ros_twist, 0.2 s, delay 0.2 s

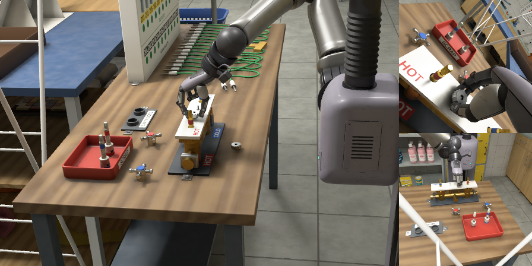R 423 -123 911, -1 -1 -100, 100 -5 -1, 18, tips 12 24 104, 20 55 105, 6 55 105, -8 36 47. Base. Camera 168 1147 1495, 17 -88 -44, -99 -16 -6

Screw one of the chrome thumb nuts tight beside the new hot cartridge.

twist: {linear: {x: 0.001, y: -0.002, z: -0.001}, angular: {x: -0.01, y: 0.00, z: -2.18}}
gripper: {position: 0.003}
thumb: {thumb_x: 0.002, thumb_y: 0.003, thumb_z: -0.005}
index: {index_x: 0.000, index_y: 0.000, index_z: 0.000}
middle: {middle_x: 0.000, middle_y: 0.000, middle_z: 0.000}
ring: {ring_x: 0.000, ring_y: 0.000, ring_z: 0.000}
cmd_vel: {linear: {x: 0.000, y: 0.000}, angular: {z: 0.00}}
